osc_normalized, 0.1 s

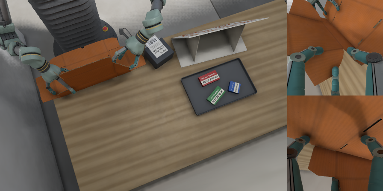R 537 -145 836, 43 26 -87, -7 97 25, 134, tips 0 -74 146, 65 37 146, -66 37 147. L 569 157 959, 20 -74 -64, -84 21 -50, 64, tips 0 41 147, 36 -20 146, -33 -18 146. Base. Camera 1011 73 1956, -24 12 -96, 37 93 2

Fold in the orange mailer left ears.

[0.000, 0.000, 0.000, 0.000, 0.000, 0.000, -0.93, 0.000, 0.000, 0.000, 0.000, 0.000, 0.000, 0.003, 0.002, -0.009, -0.089, 0.048, -0.069, 0.028, 0.002, 0.007, 0.05, 0.000, 0.000, 0.000, 0.000, 0.000, 0.000, -0.005, -0.008, 0.002, 0.000, 0.000, 0.000]
